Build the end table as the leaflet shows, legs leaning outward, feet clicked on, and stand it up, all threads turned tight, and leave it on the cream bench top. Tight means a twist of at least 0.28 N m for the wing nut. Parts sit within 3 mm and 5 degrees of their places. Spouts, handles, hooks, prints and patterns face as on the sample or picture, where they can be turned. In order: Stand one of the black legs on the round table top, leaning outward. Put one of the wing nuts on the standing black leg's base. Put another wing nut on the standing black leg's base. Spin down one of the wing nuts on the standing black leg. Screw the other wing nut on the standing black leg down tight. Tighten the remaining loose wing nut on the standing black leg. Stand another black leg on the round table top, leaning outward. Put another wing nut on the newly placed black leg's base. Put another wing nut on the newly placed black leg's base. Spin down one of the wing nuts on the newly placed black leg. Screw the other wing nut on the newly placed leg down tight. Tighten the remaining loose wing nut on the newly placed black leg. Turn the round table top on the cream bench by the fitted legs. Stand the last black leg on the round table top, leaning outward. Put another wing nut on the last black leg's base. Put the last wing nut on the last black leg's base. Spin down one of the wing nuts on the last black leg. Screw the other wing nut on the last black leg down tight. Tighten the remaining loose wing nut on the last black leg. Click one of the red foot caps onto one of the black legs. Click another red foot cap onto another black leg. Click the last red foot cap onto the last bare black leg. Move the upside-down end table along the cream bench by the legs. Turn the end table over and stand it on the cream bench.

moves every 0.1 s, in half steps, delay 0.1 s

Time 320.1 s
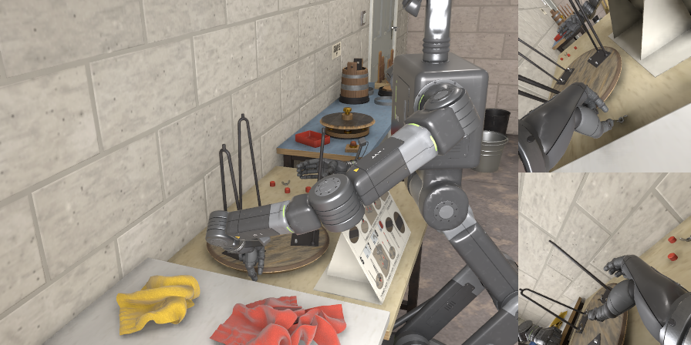C522 R537666666433496426426495567087t515496624i521598625m504598625r487598621l472599605e653648654 L490695552510599501458506409007t515469624i515438625m506456575r490460566l479461560e535619501

L499526496
L499524498500498500500
L500520500
L500514500
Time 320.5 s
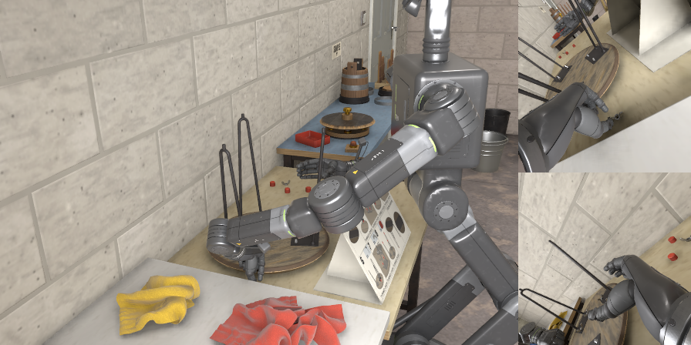C522 R537666666433496426426495567087t515496624i521598625m504598625r487598621l472599605e653648654 L490699551510599502459506409007t515469624i515438625m506456575r490460566l479461560e535622503

L500510500
L499506498
hold
hold
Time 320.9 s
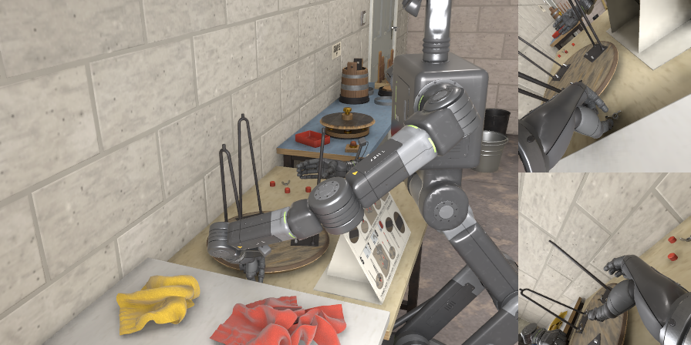C522 R537666666433496426426495567087t515496624i521598625m504598625r487598621l472599605e653648654 L490701551510599502459506409007t515469624i515438625m506456575r490460566l479461560e535622504

L498498501t500497500i500501500
Lt500494500i500503500
hold
Lt500495500i500503501
Lt500496500i500503500
